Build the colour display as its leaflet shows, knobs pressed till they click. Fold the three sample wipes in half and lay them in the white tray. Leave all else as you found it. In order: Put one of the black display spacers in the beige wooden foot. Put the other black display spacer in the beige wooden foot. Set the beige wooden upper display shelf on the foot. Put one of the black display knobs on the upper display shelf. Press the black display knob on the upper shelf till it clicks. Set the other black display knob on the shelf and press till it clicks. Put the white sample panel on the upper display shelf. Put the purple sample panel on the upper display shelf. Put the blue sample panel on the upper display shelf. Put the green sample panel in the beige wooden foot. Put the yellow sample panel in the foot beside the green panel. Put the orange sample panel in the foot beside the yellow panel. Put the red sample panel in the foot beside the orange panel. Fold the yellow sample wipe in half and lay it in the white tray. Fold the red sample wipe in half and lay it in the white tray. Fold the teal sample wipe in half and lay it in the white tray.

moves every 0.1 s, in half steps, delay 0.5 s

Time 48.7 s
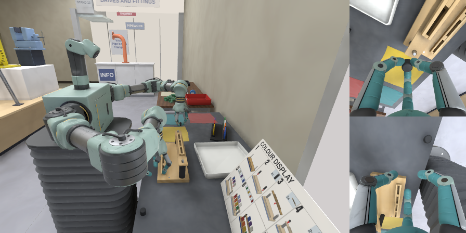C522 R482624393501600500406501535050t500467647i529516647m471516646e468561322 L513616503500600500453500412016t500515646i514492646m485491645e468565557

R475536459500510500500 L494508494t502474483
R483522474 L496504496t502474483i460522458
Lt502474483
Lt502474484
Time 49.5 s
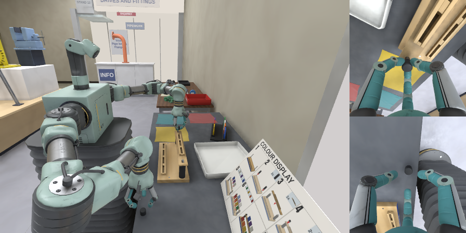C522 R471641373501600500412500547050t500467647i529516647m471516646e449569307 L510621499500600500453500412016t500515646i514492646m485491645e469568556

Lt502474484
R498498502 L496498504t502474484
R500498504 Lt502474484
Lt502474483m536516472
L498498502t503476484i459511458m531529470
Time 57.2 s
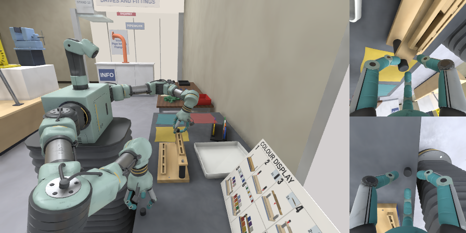C522 R471641372501600500412500547045t500470647i526515646m473515646e449570307 L509624497466593510454493412043t500531647i522486644m473485647e479564541

R500514502 L500516510496498488500
R500512502 L498516510496498488500i528483503
R500512502 L498504506494500488500i495505499
R496494500 L496498500502500502500i480514497
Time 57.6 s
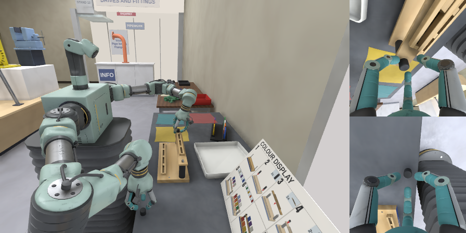C522 R471644373501600500412500547036t500474645i522513645m478513645e449571308 L509624498473596509454495412044t500531647i524484646m473485647e477565544

Li480514497
Li488508497
hold
hold
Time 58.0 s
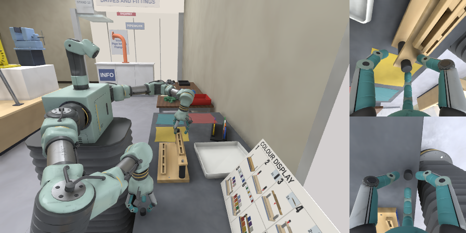C522 R472646373500600500412500547041t500471647i525514646m475514646e449572308 L510626499479598506454496412064t500531646i549469650m473485647e475567548

Li498502500
R498498502 L496498502500500498500i497502500
R498502502 L498498502498500496500
R498508502 L498496502498500492500t500499500i497502499
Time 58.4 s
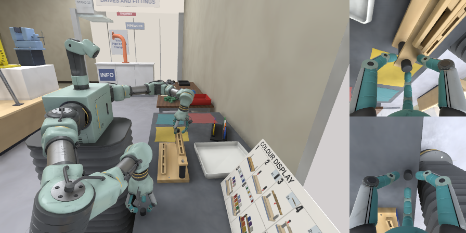C522 R471646372501600500412500548041t500471647i525514646m475514646e449572307 L510626499479598506454496412048t500531646i529483647m473485647e475566548

R498514500 L498494502496500486500
R498518500 L496492502495500482500
R498518500 L496492502493500478500
R498518500498498500500 L496492502493500478500i501500500
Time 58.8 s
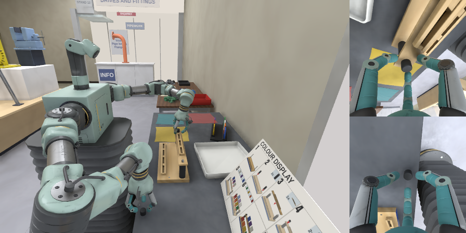C522 R471646373501600500412500547041t500471647i525514646m475514646e449572307 L510626499479597507454496412047t500531646i528484647m473485647e475566548

R498518500 L496492502495500480500t500501500
R498516500 L498492500494500484500i501499500
R498512500 L498494502496500486500
L498496502496500490500
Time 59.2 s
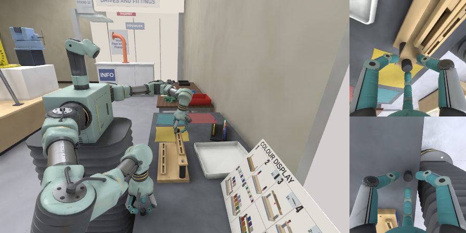C522 R471648373500600500412500547041t500471647i525514646m475514646e449573308 L510626499484599505453497412045t500530646i526485646m473485647e473567550

hold
R496500502
hold
hold
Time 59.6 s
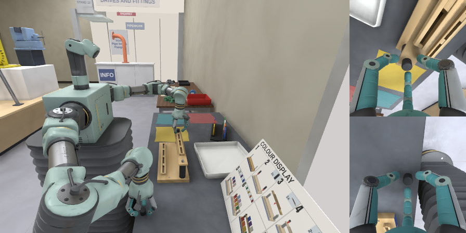C522 R471651372500600499412500547041t500471647i525514646m475514646e449575308 L510625499496600502453499412046t500531646i527485646m473485647e470568554

R498498500
hold
Rt500507500i495497500m505497500 Lt500494500i495503500m507503500
Lt500488500i490506500m511506500
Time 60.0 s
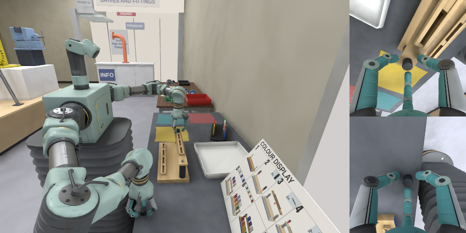C522 R471652372500600499412501547041t500471647i525514646m475514646e449575308 L510624499500600500453500412046t500531647i527484646m473485647e468569556

Rt500507498i491495497m509495497 Lt500488500i490506500m511506499
Rt500504500i496498500m503498500 Lt500495500i491505500m506503499
Rt500504501i497499501m502499501 Lt500495500i496502500m504502500
Rt500503501i499499502m501499502 Lt500498499i498501499m503502499
Ri498499501m503498501 Lt500492497i491505495m511506495
Rt500507497i491495496m509495496 Lt500486493i482510489m519511489
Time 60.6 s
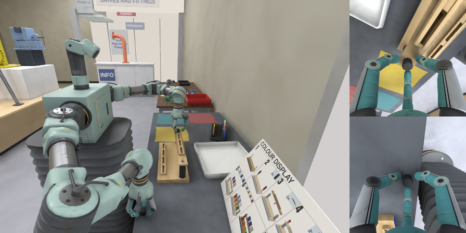C522 R471652372500600499412500547031t500477647i521512646m479512646e449575308 L510624499500600500453500412031t500523647i521488647m480489647e468569556

Rt500510496i488493494m512494494 Lt500484491i479512487m522513486
Rt500507497i492495496m508496496 Lt500485492i480511488
Rt500505498i494496497m505497497
Rt500503498i495497497 Lt500484492i479512486m523513485
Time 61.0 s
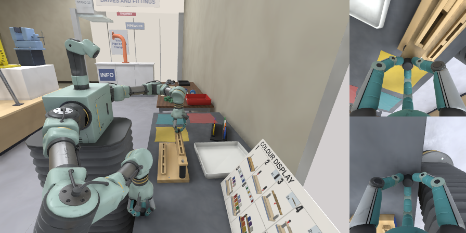C522 R471652372500600499412500547023t500482647i517510647m482510647e449575308 L510624499500600500453500412021t500518647i516490647m484491647e468569556

Ri495498498m504497498 Li478512486
hold
Rt500506497i492496496m507496496 Lt500484491
Rt500509496i489493494m511494494
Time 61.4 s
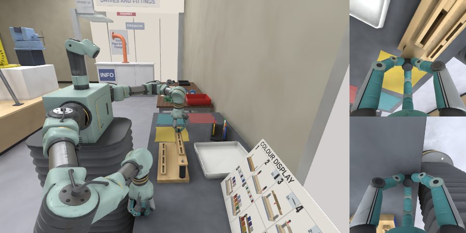C522 R471652372500600499412501547019t500484646i515509646m484509646e449575308 L510625499500600500453500412017t500516645i515491645m485492646e468569556

Ri488493493m512493494
Rt500511496i486492493m513492494 Lt500480488i474515481m529515479
Rm513492493 L498500500t500479487i472516479m530516477
hold
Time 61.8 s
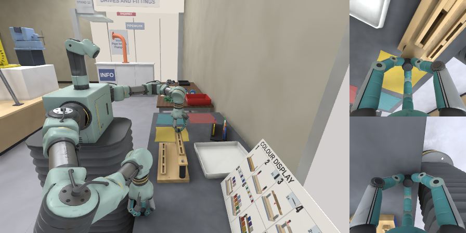C522 R471652372500600499412501547020t500483646i515509646m484509646e449575308 L510625499500600500453500412017t500516645i515491645m485492646e468569556

Rt500509496i488493494m511494494 L498502500
Rt500507496i491494495m509495495 L498504500
Rt500506497i492495496m508496496 L498506500
Rt500505498i493496497m507496497
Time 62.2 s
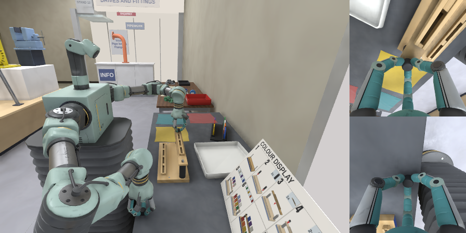C522 R471652372500600499412501547018t500484646i515509646m484509646e449575308 L510625499500600500453500412016t500515645i514491645m486492646e468569556

Rt500506497i492495496m508496496 L498504500
Ri491495496 L498506500
L498508500
L498510500
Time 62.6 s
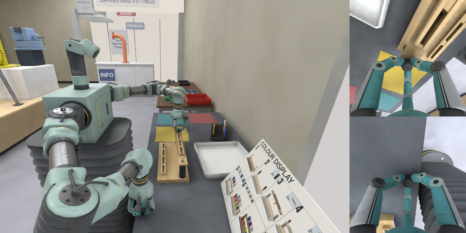C522 R471652372500600499412501547018t500484646i515509646m484509646e449575308 L510625499500600500453500412016t500515644i515491645m486492645e468569556

Rt500507497i490494495m509495496 L498512500
Rt500508497m510494496
L498514500
Rm510495495 L498516500t500480489m530515479
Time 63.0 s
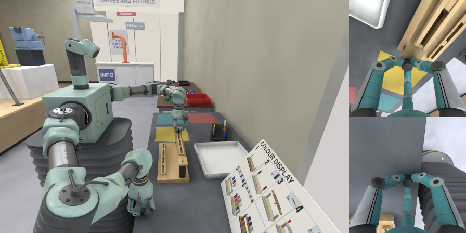C522 R471652372500600499412501547019t500484646i515509646m484509646e449575308 L510625499500600500453500412016t500515644i515491645m486492645e468569556

Rt500506497i491495495m509495495 L500516500
Ri492496496m507496496 L500518500
Rt500505498i493496497m506497497 L500520500t500479488m529516479
Ri492495496m507496497 L500522500
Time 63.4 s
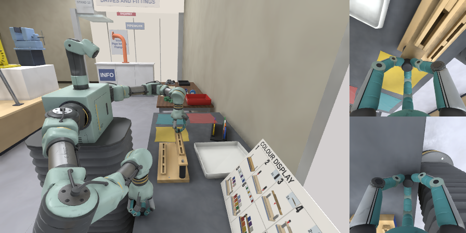C522 R471652372500600499412501547018t500484646i515509646m484509646e449575308 L510626499500600500453500412016t500515644i515491645m486492645e468570556

Rt500506497i491495495m509495496 L500524500
R500498502500500502500
Ri491495496m508496496
Rt500507497i490494495m510495495
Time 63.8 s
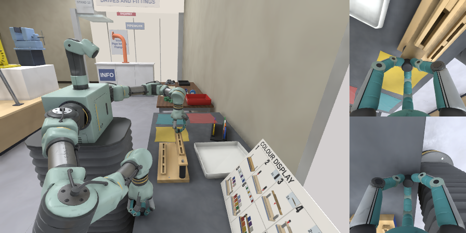C522 R471652372500600499412501547019t500484646i515509646m484509646e450575308 L510626499500600500453500412016t500515644i514491645m486492645e468570556

Rt500509496i489494494m511494494 L498524500
Ri488493494
hold
L500500502
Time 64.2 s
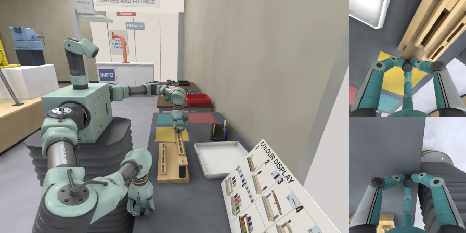C522 R471652372500600499412500547018t500484646i515509646m484509646e450575308 L510626499501600500453500412016t500514644i514491644m486492645e468570556

hold
L500500500
hold
hold
hold
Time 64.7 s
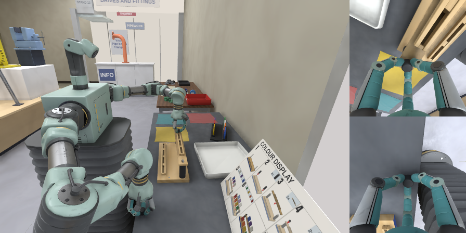C522 R471652372500600499412500547018t500484646i515509646m484509645e450575309 L510626499501600500453500412016t500514644i514491644m486492645e468570556

L498500500
hold
L498498500
hold
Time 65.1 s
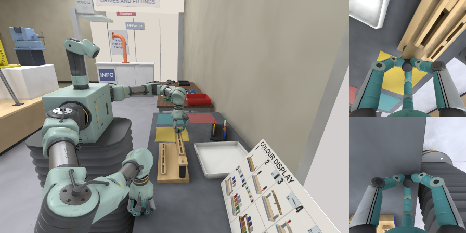C522 R471652373499600499412500547018t500484646i515509646m484509645e450575308 L510626499500600500453500412016t500515644i514491645m486493645e468569556

L498496500
hold
hold
L498494500
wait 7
L500492498
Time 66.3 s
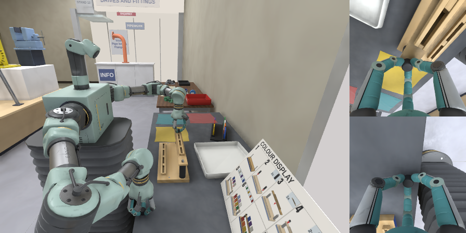C522 R471652373499600499412500547018t500484646i515509646m484509645e450575308 L510626499500600500453500412016t500515645i514491645m486493645e468569556

hold
hold
hold
L498490500
hold
L498488500
L498486498
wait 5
L496496500
L496496500500500500500
hold
hold
L498496500
hold
hold
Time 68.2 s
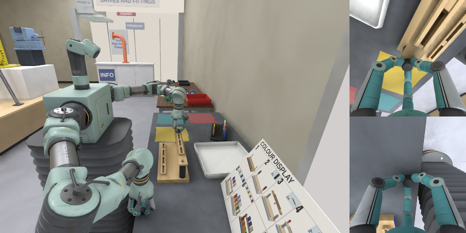C522 R471652373499600499412500547018t500484646i515509646m484509645e450575308 L510626499500600500453500412016t500515645i514491645m485492645e468569556

hold
Lt500484491i479512486m521512486
Lt500495498i493504497m507504497
Lt500501500i501500500m499500500
Lt500502500i502499500m499499500
Lt500503500i502499500m498499500
Lt500504500i503498500m496498500
Lt500509500i507496500m492495500
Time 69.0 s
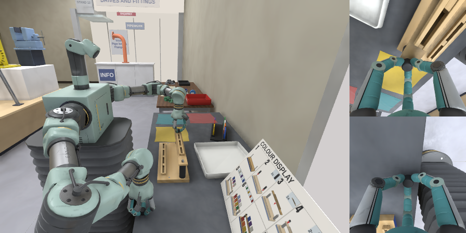C522 R471652373499600499412500547018t500484646i515509646m484509645e450575308 L510626499499600500453500412017t500515645i515491645m485492645e468569556

Lt500508501
Lt500506501i505498501
Lt500503501
hold
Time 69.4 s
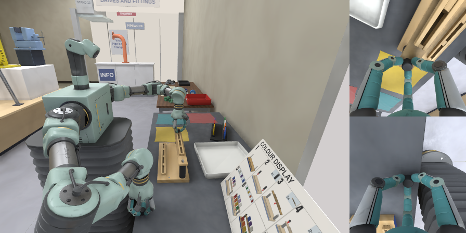C522 R471652373499600499412500547018t500484646i515509646m484509645e450575308 L510625499499600500453500412023t500519645i517489646m483491646e468569556

hold
hold
hold
L498500500
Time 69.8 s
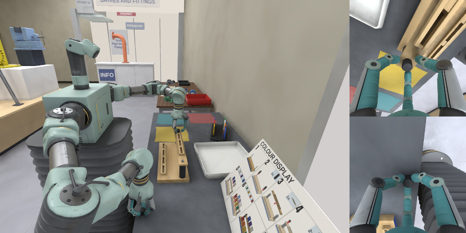C522 R471652373499600499412500547018t500484646i515509646m484509645e450575308 L510625499499600500453500412040t500528646i524486647m475486646e468569556

L498502502
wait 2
R498478500i488494494m511495495 L498486500500500498500t500501500
R498456502 L498472500
R500422504 L498456502
R504398508 L498448504
R517388520500502500500 L502446508
R533392537502502500500 L504448516
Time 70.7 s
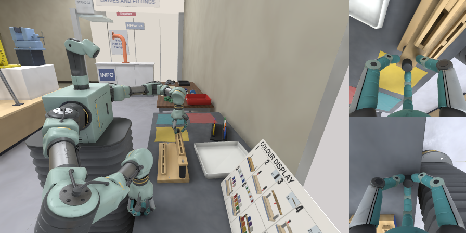C522 R471652372499600499412500547018t500484646i515509646m484509645e450575308 L510626499499600500453500412041t500528646i525486647m475486646e468569556

R550406557502504500500 L509452524
R564420572500506500500 L511458534
R572432580500508500500e592458575 L515464540
R576438584e590458581 L515468544
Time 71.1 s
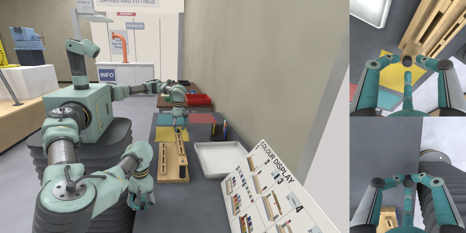C522 R471643373500600499412500547018t500484646i515509646m484509646e449571308 L510621499500600500453500412041t500529646i525486647m475486646e468566556

R576444586500508500500e586464586 L515468544
R576450588500508500500 L515468544
R578460590500508500500 L515470544
R579470592500508498500 L515472544
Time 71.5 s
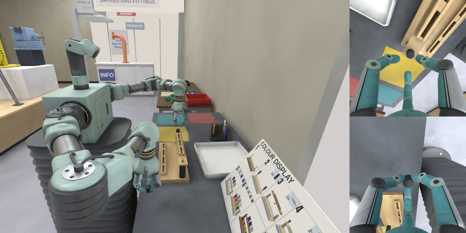C522 R478628380500600500413500548018t500484646i515509646m484509646e458564313 L511613502500600500453500412041t500529646i525486647m475486646e467561557

R581484594500508498500 L517470544
R579496594500510498500 L517470542
R572506586 L515472540
R560514574502508500500 L511476534
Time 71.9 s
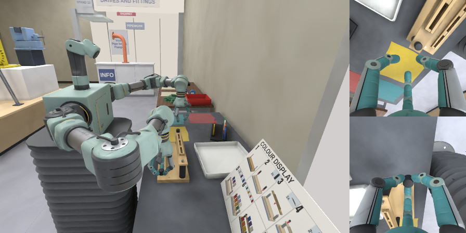C522 R491619393499600500415500552018t500484646i515509646m484509646e471558326 L514608509500600500453500412041t500529646i525486647m475486646e465558559

R545522553 L507480526
R529528535 L505484520
R513522518
R504512508500500498500 L500492504
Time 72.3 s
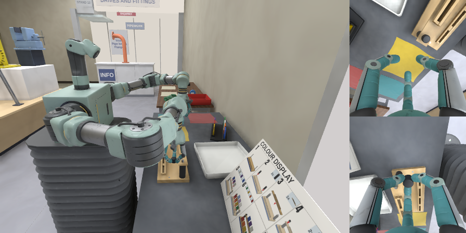C522 R504616408500600499417500556018t500484646i515509646m484509646e482556342 L517604517500600500453500412041t500529646i525486647m475486646e463555561

hold
hold
R498498498
hold
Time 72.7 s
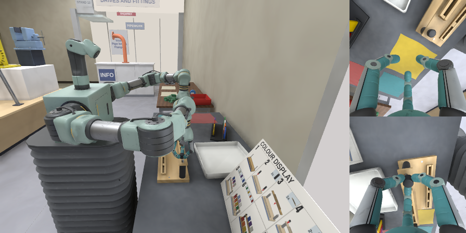C522 R512619419499600500419499559018t500484646i515509646m484509646e488558352 L519601522500600500453500412041t500529646i525486647m475486646e461552562

hold
hold
R498498496
L498496496
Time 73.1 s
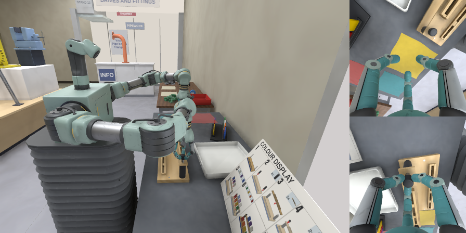C522 R513621420500600500419500559018t500484646i515509646m484509646e488559354 L519601523500600500453500412041t500529646i525486647m475486646e461552562

hold
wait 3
R496498498
R496500498
R496502498
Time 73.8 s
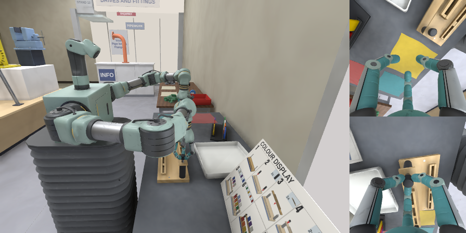C522 R513621419500600500419500559018t500484646i515509646m484509646e488559353 L519601522500600500453500412041t500529646i525486647m475486646e461552562

R498504498
R498506498
R498506498
R498506498
R498506498i488495495m510494495
R498506498
R498506498
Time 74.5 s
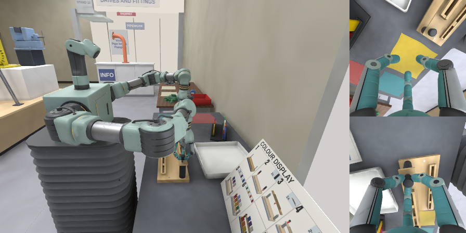C522 R513621419500600500419500559018t500484646i515509646m484509646e488560353 L520601522500600500453500412041t500529646i525486647m475486646e461552562

hold
R496504498t501507497i489494495
R498504498
Ri490494495m510495496
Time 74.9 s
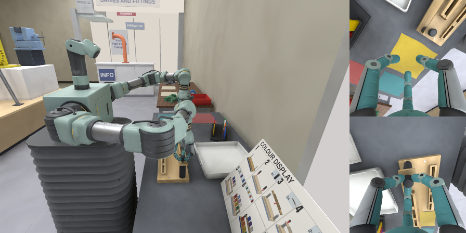C522 R513623419500600500419500559018t500484646i515509646m484509646e488560353 L520601522500600500453500412041t500529646i525486647m475486646e461552562

hold
Rt500506497m510496496
Ri491495496
Rm509496496
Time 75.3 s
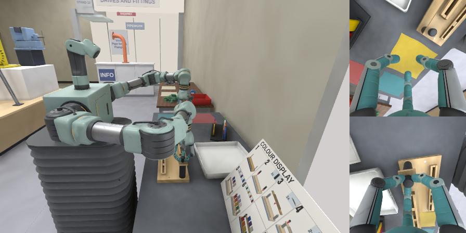C522 R513624419500600500419500559018t500485645i515510646m484509646e488561353 L519601522500600500453500412041t500529646i525486647m475486646e461552562

hold
Rt500505498
Rt500508497i488493494m512494494
Rt500515492i479487486m522488487
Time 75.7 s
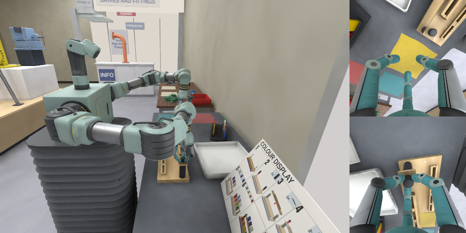C522 R513624419500600500419500559018t500484646i515510646m484509646e489561353 L520601522500600500453500412041t500529646i525486647m475486646e461552562

Rt500522487i471483478m529484479
R496500498i472483479m528485480
R496502498
hold
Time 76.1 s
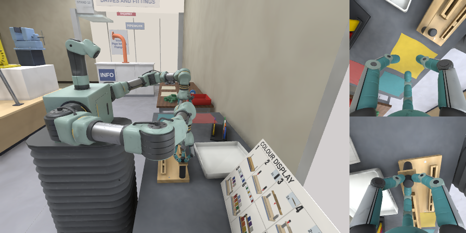C522 R513624419500600500419500559018t500485645i515510646m484509646e489561353 L520601522500600500453500412041t500529646i525486647m475486646e461552562

R496504498t500522487i471483478m528485480
R496504498
R496506498
hold
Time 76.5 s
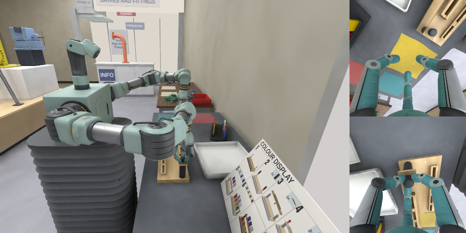C522 R513624420500600500419500559016t500486645i515509646m485508645e489562353 L520601522500600500453500412041t500529646i525486647m475486646e461552562

R498504498
R498506498
R498508498
R496510498
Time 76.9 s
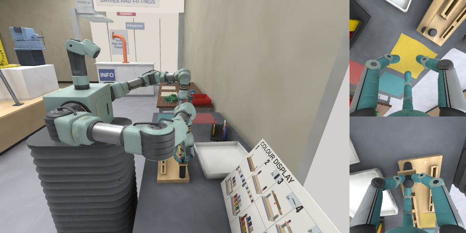C522 R513625420500600500419500559016t500486645i514509645m485508645e489562353 L520601522500600500453500412041t500529646i525486647m475486646e461552562

Rm529486480
R496512498
R498514498
R496516498
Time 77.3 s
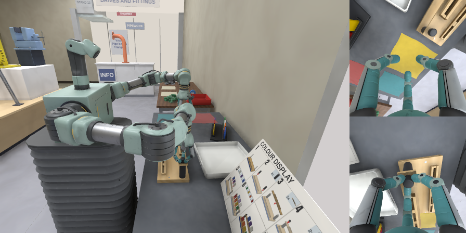C522 R513625420500600500419500559016t500486645i514509645m485508645e489562353 L519601522500600500453500412041t500529646i525486647m475486646e461552562

R496518498500500500500
R496520498
R496522496m528484480
hold
R496524496
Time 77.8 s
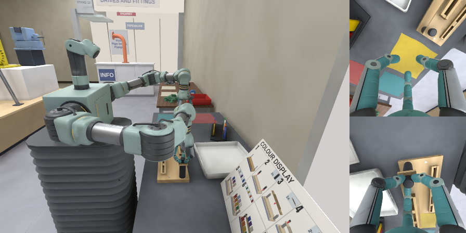C522 R513626420500600500419500559016t500486645i514509645m485508645e489563353 L519601522500600500453500412041t500529646i525486647m475486646e461552562

R496524496
R496526496
hold
hold
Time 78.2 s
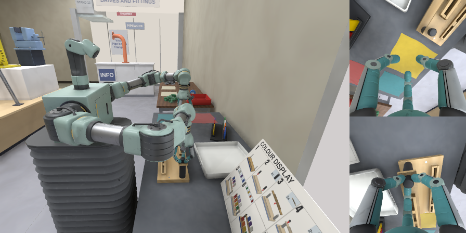C522 R513626420501600500419501559016t500486645i515509645m486508644e489563353 L519600522500600500453500412041t500529646i525486647m475486646e462552562

R496522496
R496516498
R496512498
R496506496
R496502496
R496498498
R496496498
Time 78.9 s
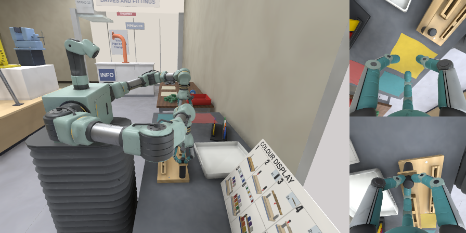C522 R514626420501600500419501559015t500486645i514509645m486508644e489563353 L519600522500600500453500412041t500529646i525486647m475486646e462552561

R496496498
R496494498
R496492498
hold
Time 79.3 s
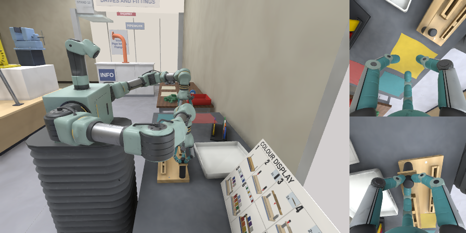C522 R514626420500600500419500559016t500486645i514509645m485508644e489563353 L520601522500600500453500412041t500529646i525486647m475486646e462552561

hold
hold
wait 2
R496494498t500512494i484491491m516491491
R496496498t500501500i499500500m501500500
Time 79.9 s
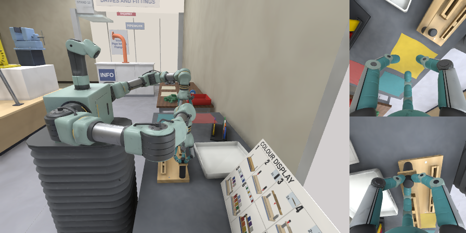C522 R513626420500600500419500559016t500486645i514509645m485508645e489562353 L520601522500600500453500412041t500529646i525486647m475486646e461552562

Rt500499500i501501500m499501500
Rt500498500i502501500m498501500
Rt500497499i503502499m498501499
Rt500491500i507504500m494504500
Rt500488500i508505501m490507501
Rt500491501m493505501
Ri504502501
R498490498
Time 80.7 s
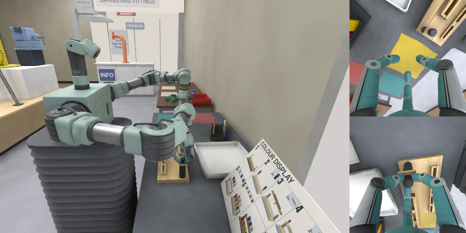C522 R513625420500600500419500559021t500483646i517510646m483509646e489562353 L519601522500600500453500412041t500529646i525486647m475486646e461552562

R498474498t500499500
R496452496
R490428492
R476416483
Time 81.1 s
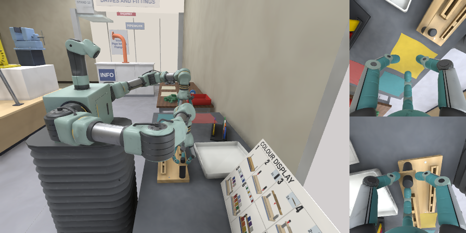C522 R513626419500600500419500559041t500471646i524514646m475514646e488562353 L519601522500600500453500412041t500529646i525486647m475486646e461552562

R457416473502500500500
R437426460
R425436452
R423444452
